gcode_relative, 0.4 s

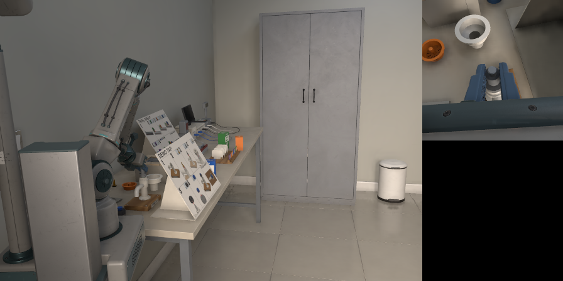R 643 -49 155, 70 -30 -64, -39 -92 1, 17. Base. Camera -1037 -361 654, 97 1 -22, 0 -100 -4

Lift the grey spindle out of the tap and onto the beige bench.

G91 G1 X21.7 Y27.6 Z16.3 A0.2 B0.0 C-1.9 S7.2
